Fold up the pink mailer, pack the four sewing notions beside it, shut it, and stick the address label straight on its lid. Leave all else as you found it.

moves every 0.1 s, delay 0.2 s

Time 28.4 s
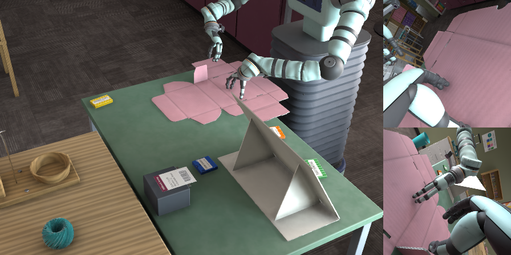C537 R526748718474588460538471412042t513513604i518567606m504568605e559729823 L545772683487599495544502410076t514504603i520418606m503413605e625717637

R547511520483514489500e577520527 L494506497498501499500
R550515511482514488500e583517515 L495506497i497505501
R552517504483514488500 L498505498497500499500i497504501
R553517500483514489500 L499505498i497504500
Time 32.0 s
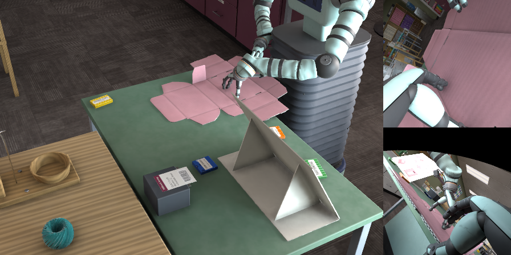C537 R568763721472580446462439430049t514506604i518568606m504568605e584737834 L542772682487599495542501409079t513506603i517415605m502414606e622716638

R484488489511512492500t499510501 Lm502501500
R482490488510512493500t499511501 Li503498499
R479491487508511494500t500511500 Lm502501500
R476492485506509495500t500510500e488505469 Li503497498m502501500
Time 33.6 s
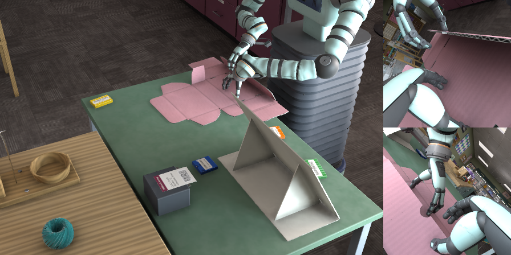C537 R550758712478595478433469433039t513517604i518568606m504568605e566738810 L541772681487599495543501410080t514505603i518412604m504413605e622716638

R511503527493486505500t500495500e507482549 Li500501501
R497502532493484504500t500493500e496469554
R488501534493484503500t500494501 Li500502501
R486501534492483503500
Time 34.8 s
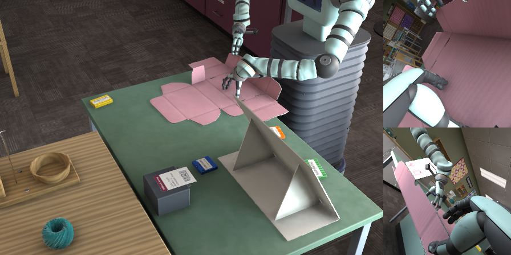C537 R551759743485582445478443421045t513511605i518568606m504568605e571711853 L541772682487599495543501410080t513506603i518414605m504414605e622716638

R501499500
hold
hold
hold
hold
hold
Lt500498500m501500501
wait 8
Li500501500
hold
hold
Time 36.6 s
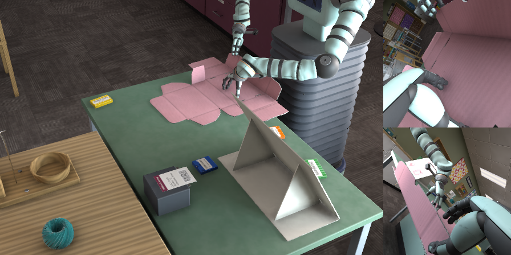C537 R551759743485582445478443421045t513511605i518568606m504568605e571711853 L542772682487599495543501410079t513505603i518414605m503413605e622716638

Lt501498501i500499499
Li500499499
Li500498498
Li500497498
R496499499500498500500 Lt501498500i500496497
R485498496500494500500 Li500495497
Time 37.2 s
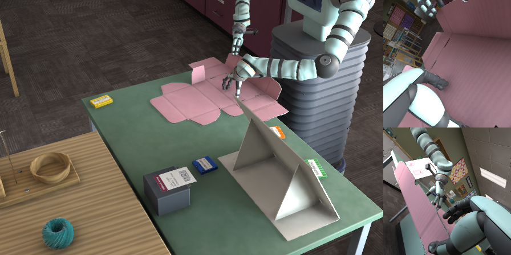C537 R551759743485582445478443421045t513511605i518568606m504568605e571711853 L541772682487599495543501410078t513505604i517416606m503414605e622716638

R479496492500490500500 Li500495497m502500500
R481493489500486500500 Li500498500
R487491488500483500500e476494486 Li500502502
R491491486500483500500t499500500
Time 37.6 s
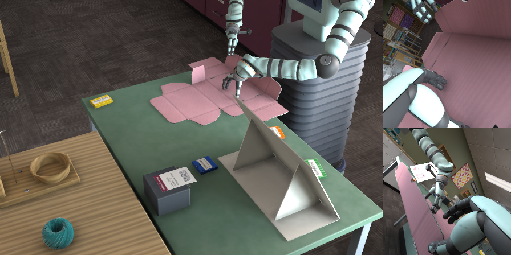C537 R545758740492582443488443419045t513510605i518568606m504568605e565710851 L541772682487599495543501410080t513505604i517411603m503413605e622716638

R493491484500483500500
R496491483500483500500t499502500e481503479
R499492482500483500500t499503499e484506477
R502493481500483500500t499504499e483506475 Li501502500
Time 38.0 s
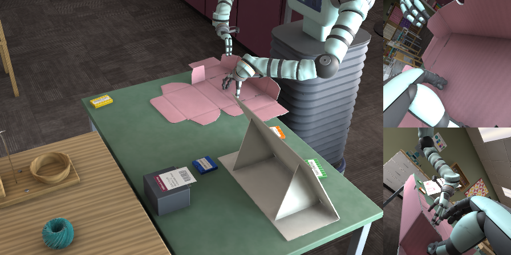C537 R541755734507582443509442419047t513508605i518568606m504568605e555708844 L541772682487599494543500410080t513505603i517412605m504414605e622716638

R505495481500483500500
R508497481500483500500t499504500 Li500502500m502499501
R511497482500484500500 Li500501501
R515499482501487500500
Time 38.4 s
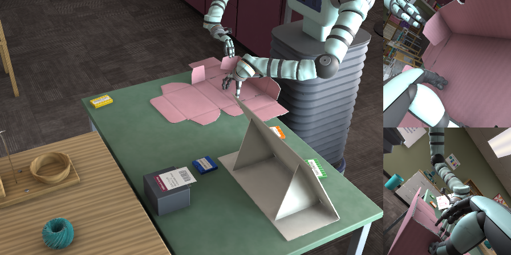C537 R542753726521582446530442424046t513510604i518568606m504568605e548711833 L541772682487599494543501410079t513505603i518413605m504414605e622716638

R520501482501491500500t500503500
R524503485
R523504490 Lm501499501
R513502495
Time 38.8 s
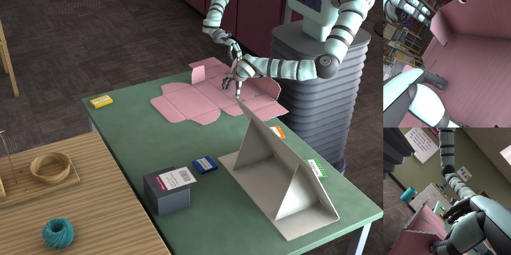C537 R550754719530582451543443430044t512511604i518568606m504568605e544713823 L541772682487599495543501410079t513505603i518414605m504413605e622716638

Rt501501500
Rt501500500
R496497502
R486493506t501499500
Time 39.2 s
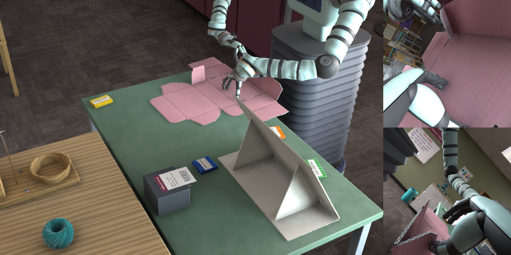C537 R554755717530582451543443430043t512512604i518568606m504568605e544715821 L542772681487599495543501410079t513505603i518414605m503413605e622716638

R480488510500501500500e496489507
R482481512500504500500e496484512
R487475512500506500500t500499500e498483516
R490474511500506500500e499483517
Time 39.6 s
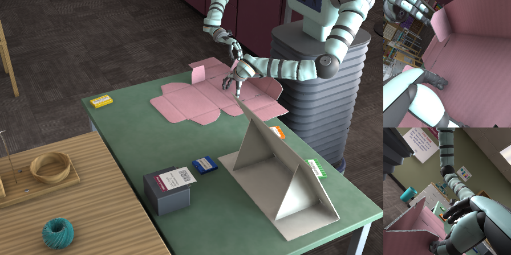C537 R548751720529582451541443429044t513511604i518568606m504568605e543712823 L541772681487599495542501409079t513505603i518414605m503413605e622716638

R492478509499505500500e499485514
R496488504499503500500e500493507
R499496501500501500500 Lm502500500
hold
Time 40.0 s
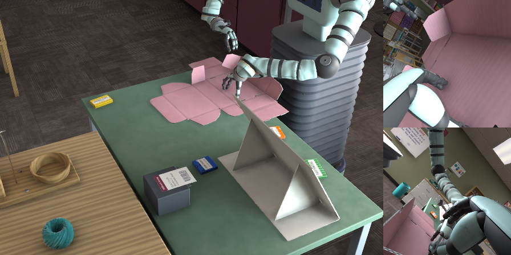C537 R544742724525582448536443426044t513511604i518568606m504568605e542705830 L542772682487599495543501410079t513505603i518414605m503413605e622716638

hold
Li500501500
Lm501500501
hold
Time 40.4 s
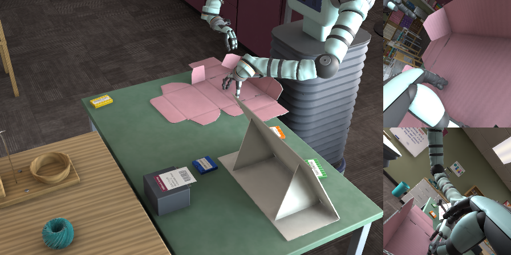C537 R543742724525582448535443426044t513511604i518568606m504568605e543704831 L541772682487599494543501410079t513505603i518414605m504413605e622716638

R502499500
hold
hold
hold
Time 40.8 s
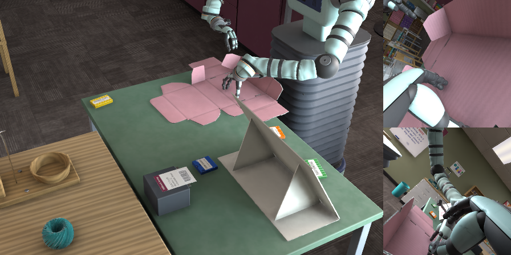C537 R544742724525582448535443426044t513511604i518568606m504568605e543704831 L541772682487599495543501409079t513505603i518414605m503413605e622716638

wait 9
Li499500500
hold
hold
Li500501500
hold
Li501500500
Li501500500
hold
Li501502500
Li500502501m502500501
Li500503501
Li500504501
Li500504501
Li500504501
Li500505501
hold
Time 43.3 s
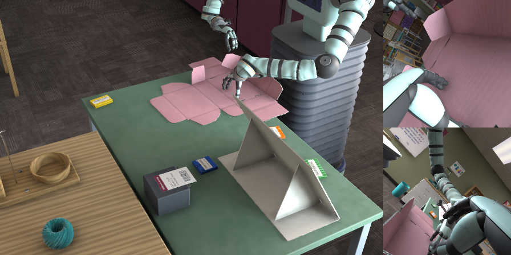C537 R544742724525582448535443426044t513511604i518568606m504568605e543704831 L541772682487599495543501410078t513505603i518416605m504414606e622716638

Li500506501m502499500
hold
Li500507502
Lm501499500
Li500508502
hold
Lt501499500
Li500507501
Lm500499500
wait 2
Lm499500500
